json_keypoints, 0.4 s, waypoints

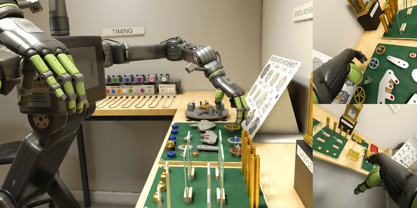R 350 -458 254, 0 0 -100, 100 0 0, 96, tips 15 -12 123, 21 106 124, 4 106 125, -13 107 122, -28 104 102. L 568 100 85, 1 -1 -100, -90 44 -2, 54, tips 15 -12 124, 24 -81 125, 6 -82 126, -10 -40 66, -21 -39 59. Base. Camera 683 -835 344, -36 91 -21, 93 35 -5
{"right": {"points": [350.2, -458.4, 373.9, 292.0, -458.2, 254.0, 408.0, -458.3, 253.8], "thumb": [15.0, -12.0, 123.1], "index": [21.1, 105.6, 124.2], "middle": [4.0, 106.3, 125.3], "ring": [-12.5, 106.7, 121.6], "little": [-28.1, 104.4, 102.2]}, "left": {"points": [566.6, 100.8, 205.3, 535.4, 115.9, 84.6, 601.4, 83.3, 85.9], "thumb": [14.6, -12.5, 124.1], "index": [24.0, -80.8, 125.3], "middle": [6.2, -81.5, 125.6], "ring": [-9.7, -40.0, 65.6], "little": [-21.5, -39.2, 59.5]}, "base": [0.0, 0.0, 0.000]}

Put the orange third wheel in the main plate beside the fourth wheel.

{"right": {"points": [350.3, -458.8, 373.7, 292.0, -458.6, 253.8, 408.0, -458.6, 253.6]}, "left": {"points": [602.7, -1.9, 184.6, 569.7, 9.3, 64.0, 639.2, -15.3, 65.3], "thumb": [14.8, -12.2, 124.0], "index": [24.0, -81.0, 125.3], "middle": [6.2, -81.6, 125.6], "ring": [-9.7, -39.9, 65.4], "little": [-21.1, -39.3, 58.8]}, "base": [-0.1, 0.1, 0.000]}
